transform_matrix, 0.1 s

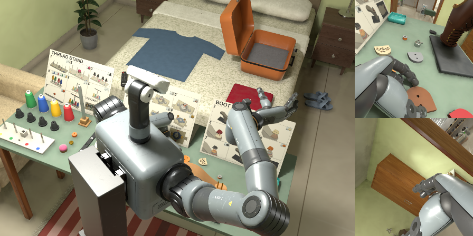R 506 -152 711, 80 60 4, 60 -80 -2, 96, tips 17 -13 122, 29 106 123, 6 107 125, -18 107 121. L 412 254 21, -58 -46 -67, -70 70 13, 25, tips 17 -17 123, 26 -75 125, 6 -44 75, -13 -40 67. Base. Camera -402 -667 1498, 49 54 -69, 78 -63 6
right matrix: -0.022 0.597 0.802 0.506 -0.043 -0.802 0.595 -0.152 0.999 -0.021 0.043 0.711; gripper: 0.096; thumb: 0.017 -0.013 0.122; index: 0.029 0.106 0.123; middle: 0.006 0.107 0.125; ring: -0.018 0.107 0.121
left matrix: -0.412 -0.698 -0.585 0.412 -0.539 0.705 -0.461 0.254 0.734 0.125 -0.667 0.021; gripper: 0.025; thumb: 0.017 -0.017 0.123; index: 0.026 -0.075 0.125; middle: 0.006 -0.044 0.075; ring: -0.013 -0.040 0.067
base: 0.000 0.000 0.000

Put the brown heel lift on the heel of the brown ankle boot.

right matrix: -0.022 0.597 0.802 0.506 -0.042 -0.802 0.596 -0.152 0.999 -0.021 0.043 0.711
left matrix: -0.408 -0.704 -0.581 0.412 -0.543 0.699 -0.466 0.254 0.734 0.126 -0.668 0.016; gripper: 0.026
